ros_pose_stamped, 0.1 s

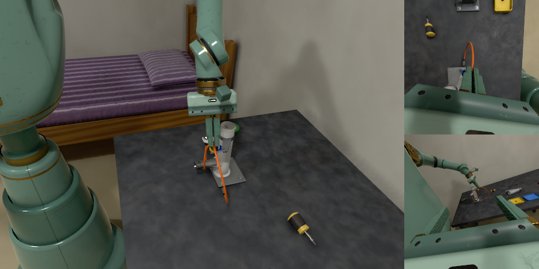R 269 -87 339, 12 99 -7, 99 -12 -10, 110. L 364 454 196, 34 -5 -94, -39 -92 -9, 3. Camera 801 178 624, -68 38 -62, 45 89 5
right_pose: {position: {x: 0.2692, y: -0.0866, z: 0.3387}, orientation: {x: -0.571, y: -0.458, z: -0.486, w: 0.478}}
right_gripper: {position: 0.1100}
left_pose: {position: {x: 0.3641, y: 0.4545, z: 0.1964}, orientation: {x: -0.964, y: 0.205, z: -0.172, w: 0.012}}
left_gripper: {position: 0.0035}

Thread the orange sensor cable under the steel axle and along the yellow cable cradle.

right_pose: {position: {x: 0.2693, y: -0.0865, z: 0.3387}, orientation: {x: -0.571, y: -0.458, z: -0.486, w: 0.478}}
left_pose: {position: {x: 0.3761, y: 0.4538, z: 0.1909}, orientation: {x: -0.967, y: 0.189, z: -0.171, w: 0.016}}
left_gripper: {position: 0.0003}
